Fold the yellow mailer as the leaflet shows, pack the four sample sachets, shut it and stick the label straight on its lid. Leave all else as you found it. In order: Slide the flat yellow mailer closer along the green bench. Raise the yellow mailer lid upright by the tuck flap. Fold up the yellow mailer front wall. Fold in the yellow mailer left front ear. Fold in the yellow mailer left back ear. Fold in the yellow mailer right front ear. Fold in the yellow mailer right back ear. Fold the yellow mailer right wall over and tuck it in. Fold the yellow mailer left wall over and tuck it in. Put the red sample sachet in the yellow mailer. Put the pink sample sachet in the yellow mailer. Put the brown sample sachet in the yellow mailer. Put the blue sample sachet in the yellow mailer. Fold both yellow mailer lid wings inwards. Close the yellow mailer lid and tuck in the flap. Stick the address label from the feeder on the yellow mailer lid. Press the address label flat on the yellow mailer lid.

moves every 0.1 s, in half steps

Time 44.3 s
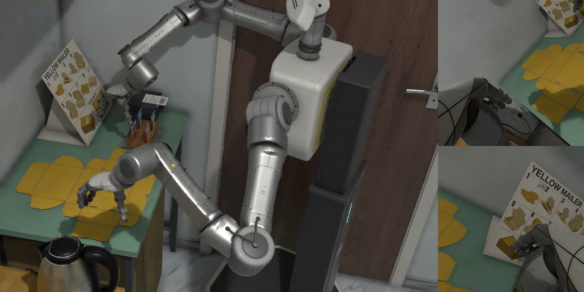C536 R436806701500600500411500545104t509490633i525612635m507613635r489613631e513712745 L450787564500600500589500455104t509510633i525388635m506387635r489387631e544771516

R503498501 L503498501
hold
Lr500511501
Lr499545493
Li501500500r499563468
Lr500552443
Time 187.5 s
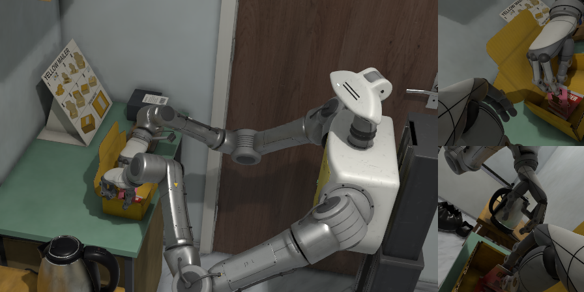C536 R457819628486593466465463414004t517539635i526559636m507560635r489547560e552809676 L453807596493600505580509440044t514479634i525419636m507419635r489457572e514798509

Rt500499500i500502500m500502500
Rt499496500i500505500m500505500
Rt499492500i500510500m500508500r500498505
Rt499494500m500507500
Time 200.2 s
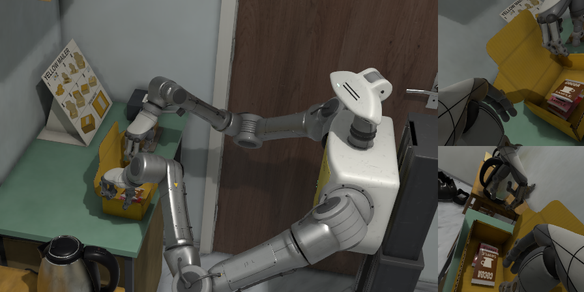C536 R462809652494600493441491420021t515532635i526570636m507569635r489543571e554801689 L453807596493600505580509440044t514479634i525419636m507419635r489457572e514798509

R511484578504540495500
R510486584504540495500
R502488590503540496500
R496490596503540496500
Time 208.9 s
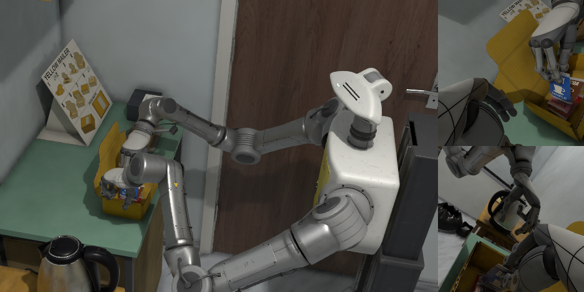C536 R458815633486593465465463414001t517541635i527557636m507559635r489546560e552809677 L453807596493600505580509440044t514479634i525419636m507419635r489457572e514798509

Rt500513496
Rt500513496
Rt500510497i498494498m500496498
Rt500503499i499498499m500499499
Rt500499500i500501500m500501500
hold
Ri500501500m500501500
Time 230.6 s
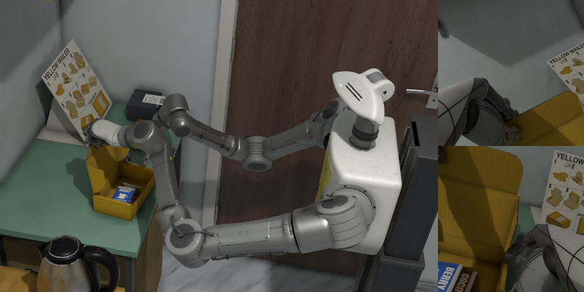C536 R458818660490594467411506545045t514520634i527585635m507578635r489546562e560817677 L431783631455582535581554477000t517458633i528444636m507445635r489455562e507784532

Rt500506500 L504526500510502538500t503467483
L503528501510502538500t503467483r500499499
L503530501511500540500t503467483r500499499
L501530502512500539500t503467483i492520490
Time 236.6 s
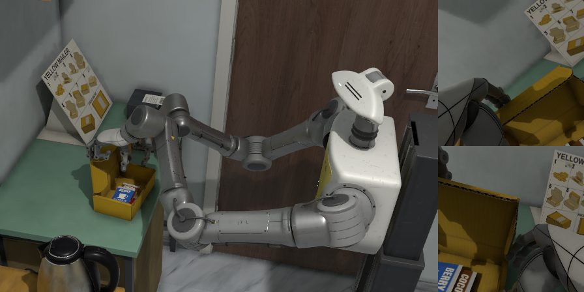C536 R458818661490594467411506545045t514521634i527584635m507579635r489545566e560816677 L443795626491600503596510472084t510499634i526398636m507399636r489456571e507780544

L539498488498500496500e492496477
L537500489498500492500e489488476
L537502489498500488500i500501499e493492483
L537504489496500484500m500501499
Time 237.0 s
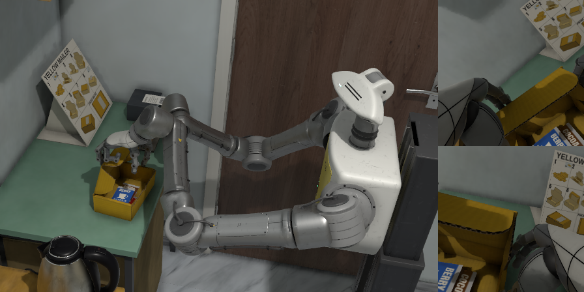C536 R458818661490594467411506545045t514521634i527584635m507579635r489545566e560816677 L451795624496600501596504472085t510499634i526398635m507398636r489456571e506780539

L537508489494500481500
L535512490494500476500i500502500m500502500e496488500
L534516491492500473500e491476496
L529520491491500471500e493478504
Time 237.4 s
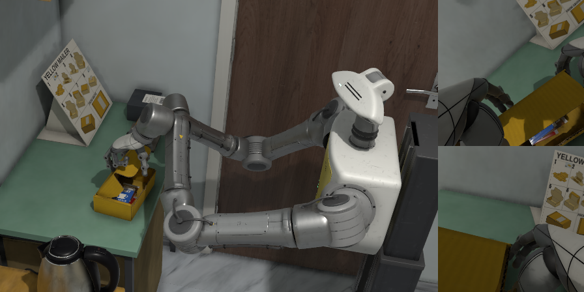C536 R458818660490594467411506545044t514521634i527584635m507579635r489545566e560816677 L459798621512599497595487473084t510499634i526399635m507398635r489456571e505778538

L525522491491500471500i500502501m500502500
L516514496496500480500
hold
L500502500
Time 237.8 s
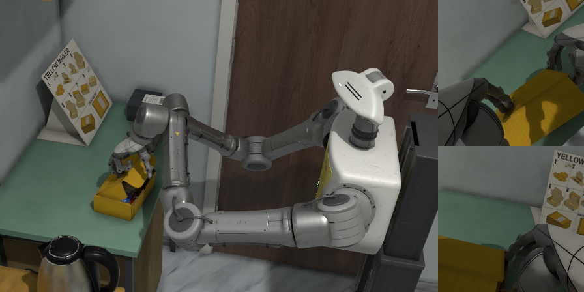C536 R458818660490594467411506545044t514521634i527584635m507579635r489545566e560816677 L462800620523597494593476473084t510499634i526399635m507398635r489456571e505777539

Lm501503500
Rt500503500r500499501 Lt500499500i500502500m500503500
L497502499t501496500i500505500m500506501
L496502500t501493500i500508500m500509501
L496504500t502490500i500511500m500512500
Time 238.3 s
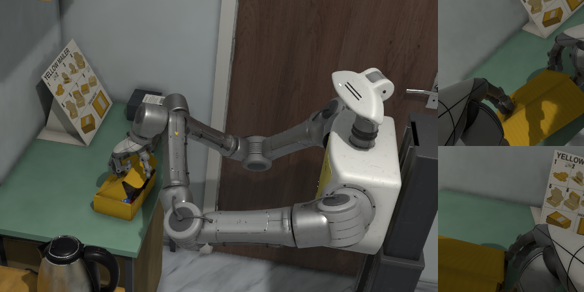C536 R458818660490594467411506545044t514521634i527584635m507579635r489544566e560816677 L462800621523597494593476473076t511495634i526404635m507401636r489456571e505776540

L496504500t502490500i500511500m500512500
L496504500t502490500i500505500m500512500
L496502500t500497500i500505500m500505500
L496502500t500497500m500506500
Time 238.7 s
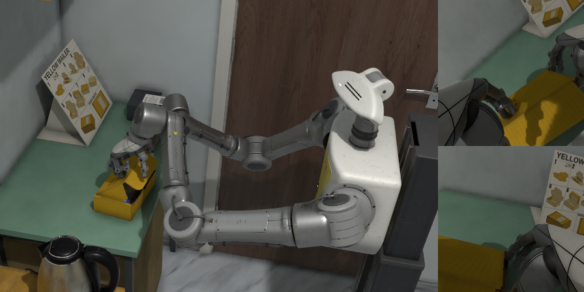C536 R458818660490594467411506545044t514521634i527584635m507579635r489544566e560816677 L461801621523597494593476473055t513484634i526414635m507412636r489456571e505776540

L496502500t500498500i500502500m500503499
L494504501t501487498i499506499m500508498r500500498
Rt500504500 L494504501t502477496i499512499m499513497r500500497
L495502498t501479495i499511498m499513497r500500497
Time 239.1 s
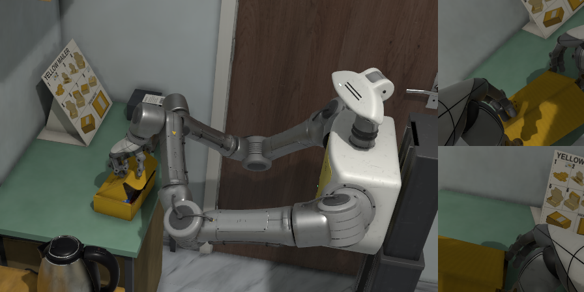C536 R458818660490594467411506545044t514521634i527584635m507579635r489544566e560816677 L460801621524597494593476473036t515472633i525421635m507419634r489456570e505776541

L495502498t498510501i501495500m500497501r500501502
Rr500501499 L495504498t497518503i501491501m501491503
L496504500499500503500m501490503r500500502
L500508500504500516500i500498501m500494502
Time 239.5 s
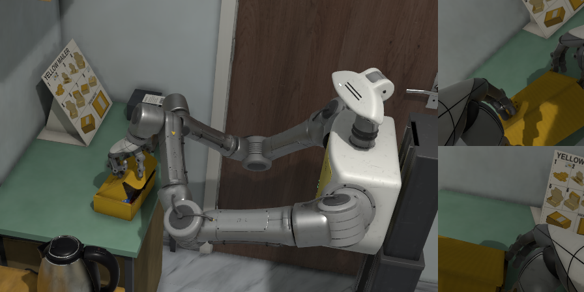C536 R458818660490594467411506545044t514521634i527584635m507579635r489545566e560816677 L459801621522597494594477473050t513481634i526415636m507415636r489457571e505776541

L505510497509500529500i500501500
L509514495510500535500m500499500
L509516495510500535500
L506518499510500535500m500502499
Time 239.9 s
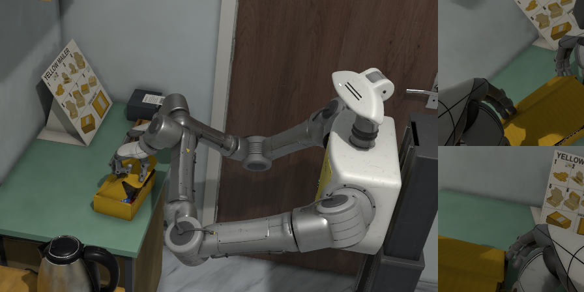C536 R458818660490594467411506545044t514521634i527584635m507579635r489545566e560816677 L459803621497600501596503472051t513482634i526416635m507413636r489456571e507783534

L504520500510500535500
L502522499509500534500m500502500e512534468
L497524499509500529500m500502500
L494526501508500523500
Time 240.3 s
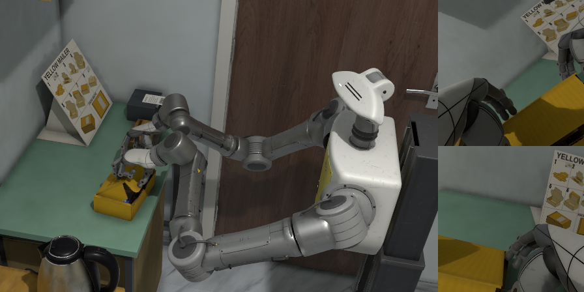C536 R458818660490594467411506545044t514521634i527584635m507579635r489545566e560816677 L459807621475597507593526473050t513482634i526416635m507416636r489456571e509791527

Rt500503500r500499501 L492526502505500518500
L489526501
L488524502
L490522503500500496500
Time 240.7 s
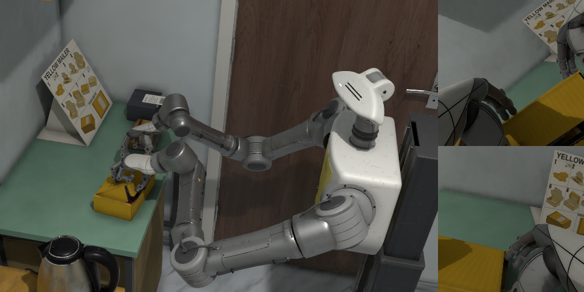C536 R458818660490594467411506545044t514521634i527584635m507579635r489544566e560816677 L457811622470595509591532474050t513483634i526416635m507416636r489456571e511794526

L494520501499500489500
L496514500497500490500t500498501
hold
Lt500494500i500502500m500502500
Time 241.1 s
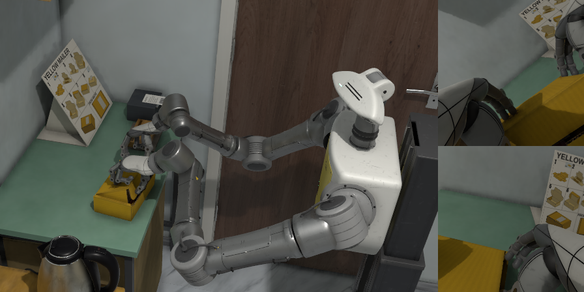C536 R458818660490594467411506545044t514521634i527584635m507579635r489544566e560816677 L456813622474596507593527473053t513485635i526416635m507415635r489456571e511794527

Lt501490498i499504499m500504499r500500498
L499504498t500493499i500503500m500503500
L507504496t500499500i500501500m500501500r500500499
L514504492501500497500t499503501i500499500m500499500r500500502
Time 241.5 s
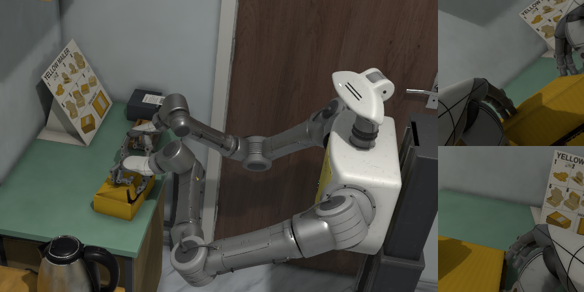C536 R458818660490594467411506545044t514521634i527584635m507579635r489544566e560816677 L457814622474596507593527473053t513484634i526416636m507414636r489456570e511794527

L518502492498500492500t499503501i500499500r500500502
Rt500504500 L518500492495500482500t500502500i500499500m500501500
L519500494492500473500t500501500m500502500e490480510
R503530496r500501499 L520502496492500468500
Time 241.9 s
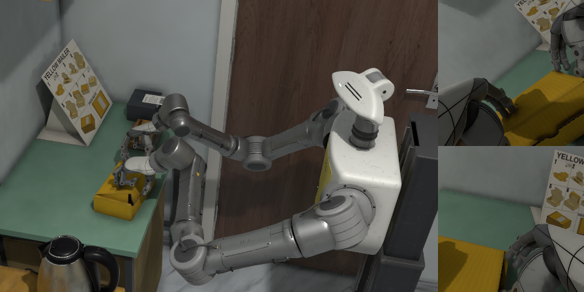C536 R458818660490594467411506545044t514521634i527584635m507579635r489544566e560816677 L461814620484599505595517473059t512487635i526413636m507410636r489456571e511793527

L519504497492500473500i500502500m500504499
L519512497494500481500i500501500m499505499
L515518494496500489500
L511522496498500492500m500504500
